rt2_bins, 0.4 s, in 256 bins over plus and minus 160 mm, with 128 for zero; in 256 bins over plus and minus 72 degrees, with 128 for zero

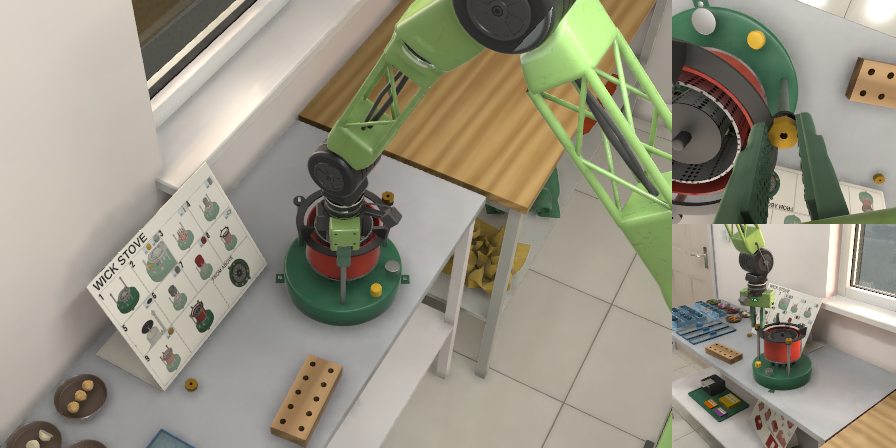R 761 -13 171, 0 0 -100, -54 84 0, 20. Base. Camera 246 886 1445, 33 -57 -75, -86 -51 0

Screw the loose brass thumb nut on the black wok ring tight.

0 128 128 128 128 128 114 168 128 128 128
